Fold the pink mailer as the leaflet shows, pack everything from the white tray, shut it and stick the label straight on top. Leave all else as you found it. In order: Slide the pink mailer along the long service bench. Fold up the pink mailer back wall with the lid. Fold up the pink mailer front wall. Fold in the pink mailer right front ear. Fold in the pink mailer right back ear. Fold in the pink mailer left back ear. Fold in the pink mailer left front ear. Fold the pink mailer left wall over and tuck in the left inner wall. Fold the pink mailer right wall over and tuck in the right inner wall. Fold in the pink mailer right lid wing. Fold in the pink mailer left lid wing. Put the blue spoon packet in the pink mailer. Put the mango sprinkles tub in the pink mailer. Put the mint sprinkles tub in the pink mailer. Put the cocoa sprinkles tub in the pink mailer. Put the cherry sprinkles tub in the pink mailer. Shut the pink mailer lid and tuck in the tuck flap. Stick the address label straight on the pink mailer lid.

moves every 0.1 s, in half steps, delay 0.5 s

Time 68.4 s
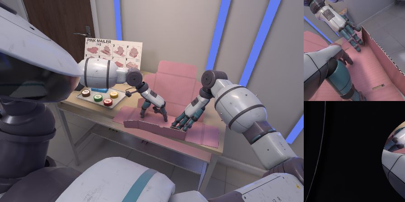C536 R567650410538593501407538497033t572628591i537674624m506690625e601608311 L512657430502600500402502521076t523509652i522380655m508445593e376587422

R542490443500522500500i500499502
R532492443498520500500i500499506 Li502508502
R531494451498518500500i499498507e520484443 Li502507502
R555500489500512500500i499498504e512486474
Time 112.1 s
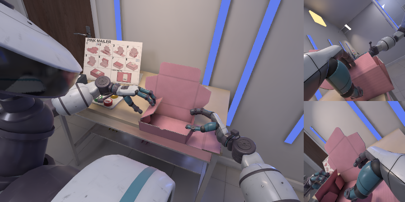C536 R556638408409521537534486593079t525510653i530607655m507614654e596637250 L500639431570568480434573519076t521490654i530394654m506394655e353640391

R498506500500500500500t498493500i500503500
hold
hold
Rt497496499 Li500501500
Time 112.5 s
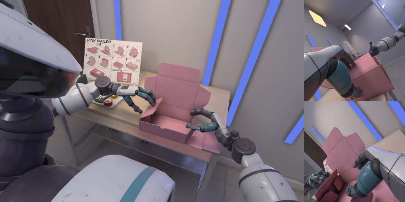C536 R556639408410522537534484593071t524516654i530605655m507609654e596638250 L500639431570568480434573519076t521490654i530393655m506394655e353640392

R498508500t497507499i500490500m499495500 Li500501499
R500510498t498516499i500484500m499492500
R500512498502498500500t499524497i500480498m499489499
R500512498t499525496i500483498m499489499 Li500501500
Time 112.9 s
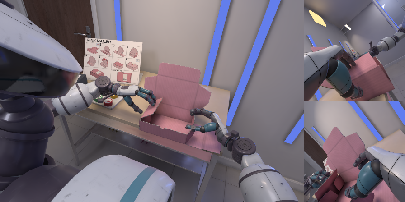C536 R556639408409522536533484593078t524511654i530609655m507610654e596638251 L500639431570568480434573518076t521490654i530393655m506394655e353640392

Rt499521496i500485498m499488499
R502508500500500500500t499514497i500489498m499489499
Rt500507499m499491499
R500508502500500500500t498481504i500512502m499497501
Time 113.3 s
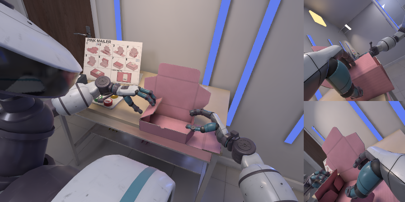C536 R556639408409522536533484593066t524517653i530600655m507606654e595639250 L500639431570568480434573518076t521490654i530393654m506394655e353640391

R498508500500500500500 Lm500499500
Rm498498501 Li499500501
R498510500t498488502i500503501m498499501
Rt497488502
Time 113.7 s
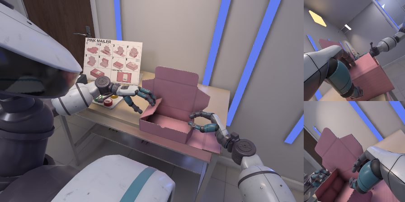C536 R556640407409522536533482593022t523544649i530579652m507594653e594641250 L500639431570568480434573519076t521490654i530394654m506394655e353640391

R500502500500500500500t496488501
R500502500t494488500m498500500
Rt493489500
L500500500i501500500
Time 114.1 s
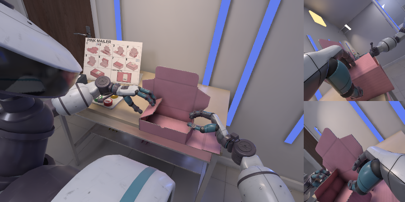C536 R556639408409522537533480592038t524533652i530591654m507591654e593641250 L500639431570568480434573519076t521490654i530394654m506393655e353640392

Rt493491500m500501500
R496510499t493492500
R495516497500500502500t492492500m500502500 L502502500
R493520496m500502500
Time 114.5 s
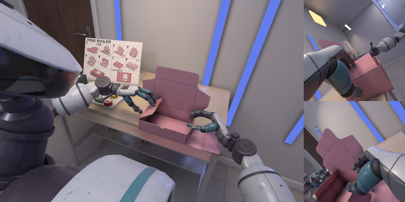C536 R556639408409522537533480592044t525526653i530591655m505590655e594641251 L500639431570568480434573519076t521490654i529394655m506393655e353640392

R495520497t491492500 Li500500499
hold
R494520499502498500500t490490500
Rt489489500
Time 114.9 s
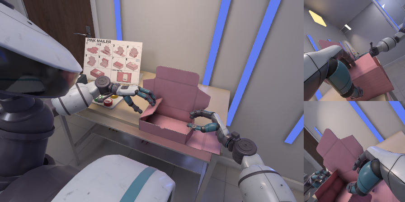C536 R557639408409522536533481593046t524524653i530591655m505590655e594641251 L500639431570568480434573519076t521490654i530394655m506393655e353640392

R494520499502500500500t488488499
R494520499
R492522498502500500500t487487499
R492522498504500499500t487485499 Li500501501
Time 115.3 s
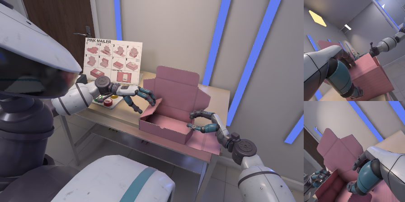C536 R556639407409521536533481593044t524527653i530591655m506592655e594641250 L500639431570568480434573519076t521490654i530393654m506393655e353640392

R493524496t486484499m499500499
Rt485483500
Rt487483500
Rt487482500
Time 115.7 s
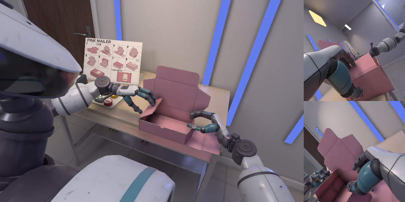C536 R556639407409521536532480593043t524528653i530591655m506592655e593642251 L500639431570568480434573519076t521490654i530393654m506393655e353640392

Rt487482499m498501501
hold
Rt486482499
Rt486482499
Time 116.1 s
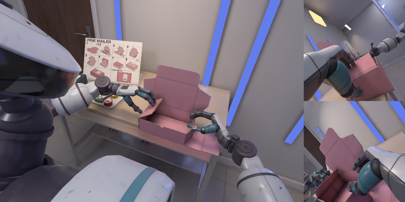C536 R556640407409521536532478592043t522528653i530591655m506591654e592643250 L500639431570568480434573519076t521490654i530394655m506393655e353640392

Li501501500
R494524501
Rt486487498
R494524501 L506504501500506500500
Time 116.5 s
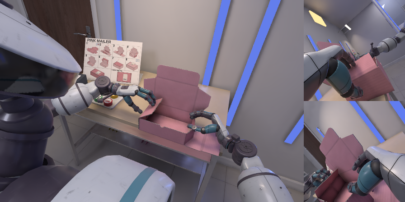C536 R557639407409521536532478592045t522526653i530591655m506591654e592643251 L500639431570568480434573519076t521490654i530394655m506393655e353640392

R494520501t486489498 L516504501500522500500
R496518499 L524508501500530502500
Rt486490498m499500501 L524516501500520502500
Rt487491498 L516524499i500499500
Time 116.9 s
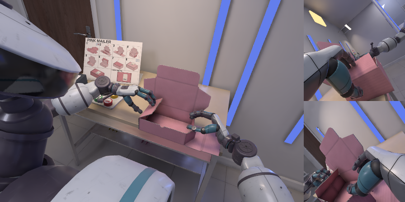C536 R556639407409522536532478592050t522522654i530591655m506592654e592643250 L500639430570568480434573519076t521490654i530394655m506393655e353640392

Rt487493498m499500500 L504530499i499499500m500501500
Rm499499500 L500530500502500502500
Rt487493499 L500530502e496502497
Rt487494499 L499524504
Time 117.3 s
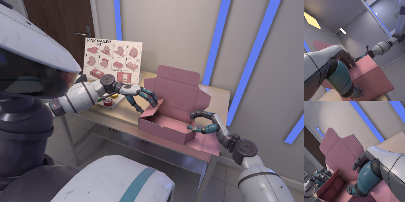C536 R557639407409522536531479593051t521520653i530591655m505592654e593642250 L503639430567568470438574528076t521490654i530395655m506393654e360641395

Rm499499499 L499516504
Rt487495499 L499508504i500502500
Rt487495499m500500499 Li500503500m501503500
Rt488495499
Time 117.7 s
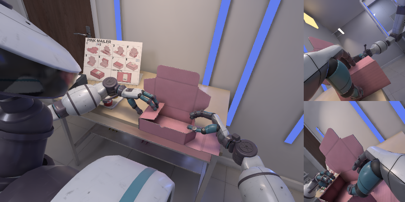C536 R557639407409522536532479592050t521522653i530591655m505592655e593642250 L503645429567568470438573529077t521490654i530393655m506392655e363643394

Rt488496499 L502504502498500500500
Li500503500
Rm499500501 Lm500502500
Rt487496499 L502502502
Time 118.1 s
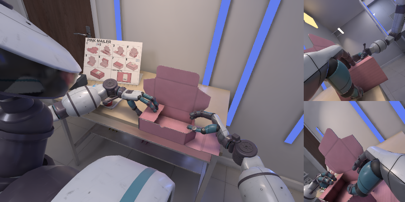C536 R556639407409521536532479592048t521522653i530591655m505591654e593642250 L503647430567568470438573529077t521490654i530392655m506393655e363643394

hold
hold
Rt488496498 Lm499502500
L504502503502500502500t500499500i500501500m499501500
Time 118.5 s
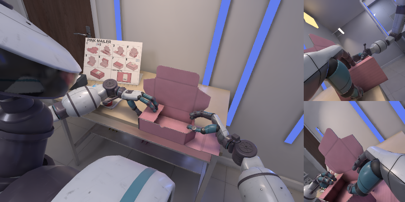C536 R556639406409521536532479592047t521523653i530591655m506591654e593643250 L503647430567568469438574528076t521490654i530393655m506394655e363643394

Rt488496498 L511494504507500514500t500496500i501500500
Rt488496499 L519486506511500525500t500492500i500499500m501500500
L517490506512500523500t500490500
L509500504509498516500t500489500
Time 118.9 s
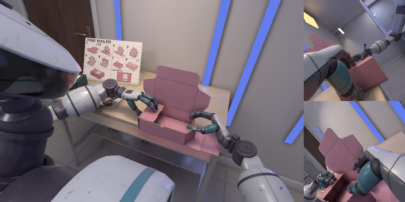C536 R556639406409521536532479592047t521524654i530591655m506591655e592643250 L503647430567568469438573528076t521490654i530394655m506394655e363643394

L504504501510498512500t500496500i500504500m500503500
R497518504 L504504499512500513500i500505500e495472515
Rt488496499m500501499 L505506497512500513500
L505510497512500513500t500498499
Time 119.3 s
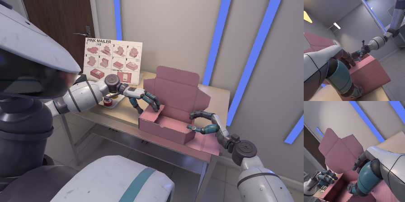C536 R556639406409521536532479592046t521524653i530591655m506591655e592643250 L505645430559576473431564532071t522486654i530394655m506394655e364638398

L504514499513500515500t500497499i500504500m500504500
L504508499514498513500t500497500i500505500m500504500
L502508498512498513500t500497500
L502508500510500510500t500496500i500504500m500503500
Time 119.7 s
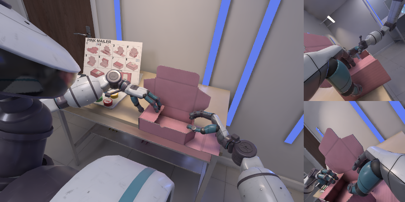C536 R556639406409521536532479592046t521524653i530591655m506591655e592643250 L505645430552583480425555537067t522482654i530395655m506394654e363632401

Rt487497499m499499501 L502508500510500510500i500505500m500503500
L502508500512498511500t500497500m500503500
L502508500512498511500t500497500i501505500m500503500e498476512
L502508500510498510500t500497500i501505500m500503500
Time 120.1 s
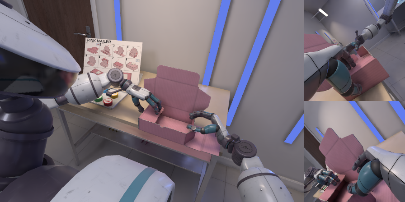C536 R556639406409521536532479592047t522524653i530591655m506592654e592643250 L505646430544589488420545540061t522480653i529398655m506399654e363628404

L502508502510498510500t500497500i500505500m500503500
Rt487497498 L502508502510498510500t500497500i500505500
L502508502512498511500t500496500m500502500
L502508502510498510500t500496499i500505499m500503499
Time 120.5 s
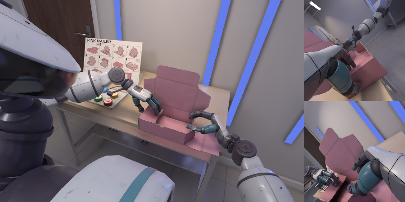C536 R556639406409521536532479592047t521524653i530591655m506592655e592642250 L505647430538593496417535543055t522476653i529401655m506402654e363624406

hold
Rt487497499 L501506504502500502500t500497500i500505500m500503500
L501504504t500498500
Rm499499499 Lt500498500
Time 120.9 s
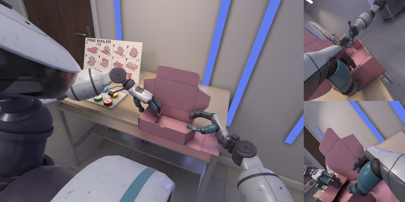C536 R556639406409521536532479592046t522524653i530591655m506592655e592643250 L505648430531595504414526544048t522473653i530405655m506405654e363620408

Lt500497500i500505500m500502500
hold
Lt500496499i500505499
L504504503502500502500t500496499i500506499m500502500
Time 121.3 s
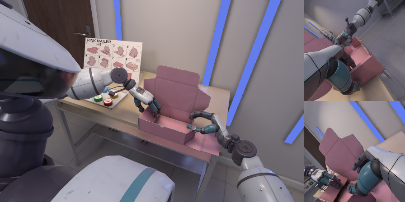C536 R556639406409521536532479592046t522524653i530591655m506591655e592643250 L505649430527596508413521544043t522471653i530407654m506409654e363618409

Rm499500500 L504506503505498505500t500496499
L502506502508498510500t500495499
Rt487498499 L502508502510498512500t500494499i499505499
L504508503507496514500t500493499i499506499m500502500
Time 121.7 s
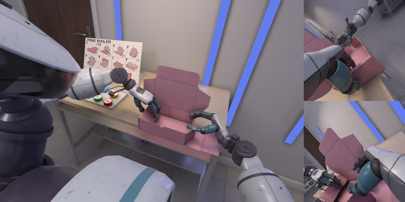C536 R556639406409521536532479592046t521524653i530591655m506591654e592643250 L505649430527596508413521544040t522470653i530408655m506410654e363618409

Rm499500501 L503506505505496513500t501493499i500506499
Rt487498498 L501506504506496511500t501493499i500506499m500502499
L501506504506498511500t501492499i500507499m500502499
L501506504504498511500t501492499i500507499m500503500
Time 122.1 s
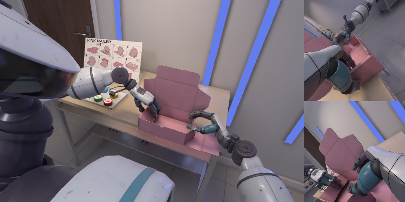C536 R556639406409521536532479592046t521524653i530591655m506591654e592643250 L504649430522597512412515544037t522468652i530410655m506412654e364617410

L503506505504498511500t501492498i500507499m500503500
Rm500499500 L501506504504496511500t501491498i499508499m500503500e512482511
L502506502506498511500t501490497i499508498m500503499
L502506502506498509500t501490497i499508498m500503499
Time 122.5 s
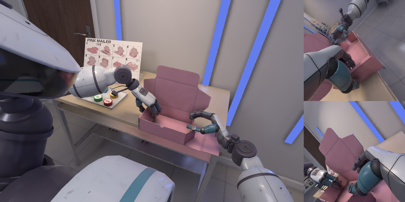C536 R556639406409521536532479592046t521525653i530591655m506592655e592643250 L504650431513598517409505542030t522464652i530414654m506414654e366614412

Rm499500499 L502506502504498509500t501490497i500508498m500503499
L501504504502498509500t501490498
L504504503502498509500t502490498i500507499m500502500
L504504503502498509500t501490498i500507499m500503500
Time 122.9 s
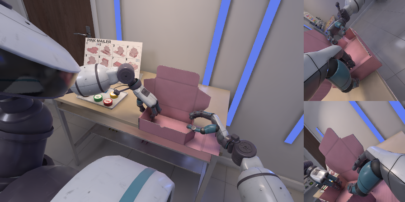C536 R556639406409521536532479592046t522525653i530591655m506591655e592643250 L503651431505598521409496540021t522460651i530418654m506418653e369611414

Rt486497499 L502504502503498507500t501489497i500508498m500504500
L502504502503498507500t501487496i500509497m500504499
Lt502486496i500510497m500504499
Lm500504499
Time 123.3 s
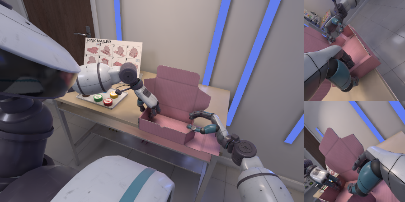C536 R556639406409521537532479592046t521525653i530591655m506591654e592643250 L502651432498597524409489539013t522455650i530422653m506421652e371609415

Lt502485495i500510497m500504499
Rm500500501 Lt502484495i499510497m500505499
Li499511497
hold
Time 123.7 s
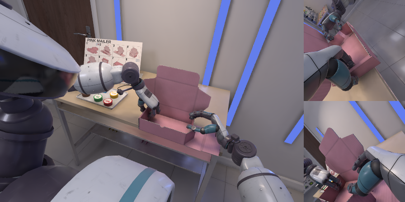C536 R556639406409521536532479592046t521525653i530591655m506591654e592643250 L502651432493596526409483537009t522453651i530425653m506424652e374608416

Rm499499500 Lt502482494i500512496m500506498
Lt501488496i500508497m500504498
Lt500497499i500502499m500501499
Lt500501500i500499500m500499500
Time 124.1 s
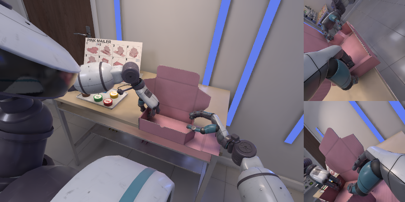C536 R556639406409521536532479592046t521525653i530591655m506592655e592643250 L502651432493596526409483537005t522452651i529427653m506426653e374608416

Lm500499500
Li500499500m500499500
Rm499499499 Lt500500499i500499500m500498500
Lt500503499i500496500m500496500
Lt500510501i500491501m500491501
Lt500513501i500490500
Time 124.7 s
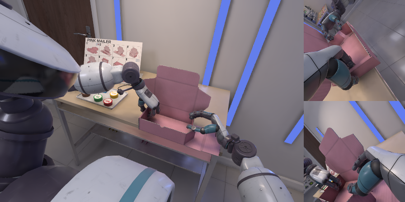C536 R556639406409521536532479592046t521525653i530591655m506592655e593643250 L502651432493596526409483537008t522454652i529426653m506425653e374607416

Rt487497498 Lt500509501i500491500m500495501
Lt500504501i500494501
Li500498501
L500494500496502497500i500503501m500500501
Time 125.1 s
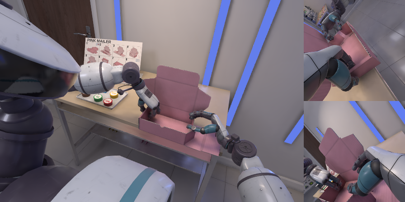C536 R556639406409521536532479592046t521525653i530591655m506591654e593643250 L502651432493596526409483537014t522457651i529422654m506422653e374608416

L493466496485506485500i500505500
L487440493479506475500
Rt487497499 L487426493483504482500i500503499
Rm500500501 L489434494488502489500i500503499e480480500
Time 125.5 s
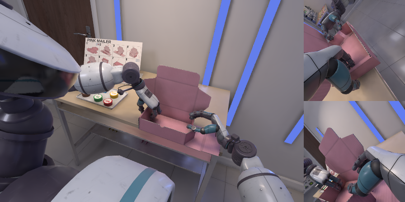C536 R556639406409521537532479592046t521525653i530591655m506591654e592643250 L502651432493596526409483537034t521467653i529411655m506415654e374608416

L482462498480502488500m500501500
L469490504469504481500
Rt487497499 L460504508464504476500
L463506509470502479500
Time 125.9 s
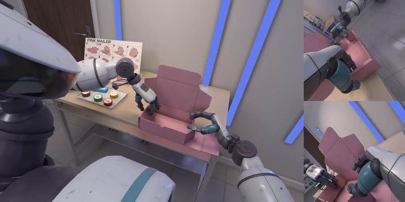C536 R556639406409521537532479592046t521525653i530591655m506591654e593643250 L501642430505598517409498541032t521467653i529414655m506415655e369608415

L482504507482500488500
L498504502i500499500
Rt488496499m499500499
L502504502
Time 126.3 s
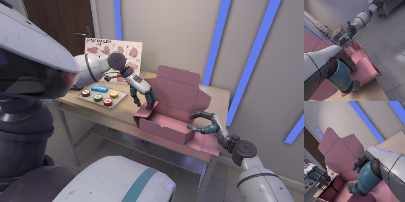C536 R556639407409521537532479592045t521525653i530591655m506591655e592643250 L496635428516599500411515542031t521467653i529417654m506416655e362608413

hold
hold
Rm499500500
L502504500
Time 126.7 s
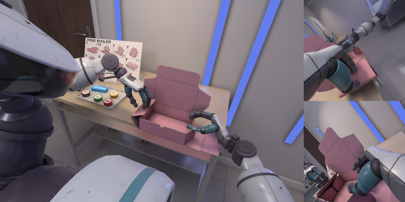C536 R556639407409521536532479592046t521525653i530591655m506591655e592643250 L493635429524596490412526541031t521467653i529417654m506416655e357613409

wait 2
Rt489496499 Li501500501
Rm499500501
L502508500
L502516498i500501500
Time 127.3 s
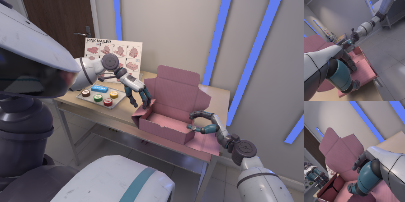C536 R556639407409521536532479592046t521525653i530591655m506591654e592643250 L492635429524597490412526540031t521467653i529416654m506416655e357613409

L502526500
L502532502
Rt489495499 L502532502
L502532502500500502500i499500500
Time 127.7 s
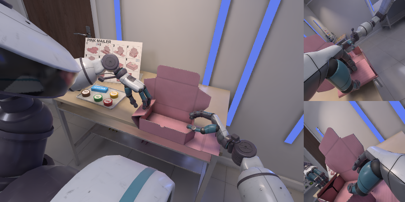C536 R556639407409521536532479592046t521525653i530591655m506591654e592643250 L492635428524597490412526540031t521467653i530416655m506416655e357613409

Rm499500499 L506534501502500509500t500501500
Rt490495499 L508530500505500515500e512488511
Rm499499499 L508530500508500518500e515480515
L508530502508498518500
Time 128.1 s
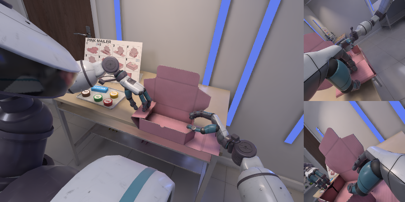C536 R556639407409521536532479592046t521525653i530591655m506592655e592643250 L492639428524596490412526540031t521467653i530417655m506416655e357615408

L505530503507498516500m500499500
L505532503
Li500499501
hold
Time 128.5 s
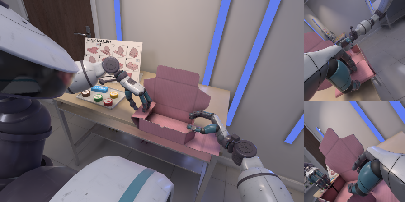C536 R556639406409521536532478592046t521525653i530591655m505592654e592643250 L492639428522597490412524541031t521468653i530416654m506417654e358614409

L501532504t500501500i500496501m499497500
Rt491494500m500498501 L500518508503500505500t500505500i500492501m499493500
L497496514502502502500t500508500i500487501m499489500
L496490518500500500500t500510500i500483501m500489500
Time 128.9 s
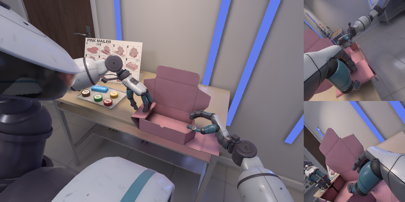C536 R556639406409521536532478592046t521526653i530591655m505592654e592643250 L493638427515599493410517540030t521468653i529418654m506417654e360611411

Rt490495499 L499494516499500496500t500509500i500483500
L497502516497500493500i500495500
L497506516498500491500i500502500
Rm499500499 L497506514496500489500i500505500
